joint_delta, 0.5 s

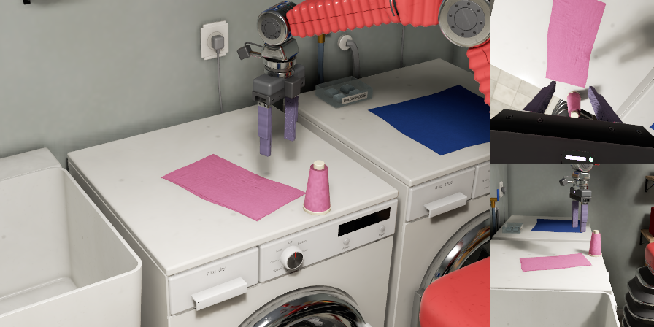R joints -27 25 85 0 70 6, 553 266 145, 1 0 -100, 36 -93 1, 80. Camera -773 1144 974, 75 -45 -49, -51 -86 0

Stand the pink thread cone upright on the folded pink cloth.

R510378673500454486500
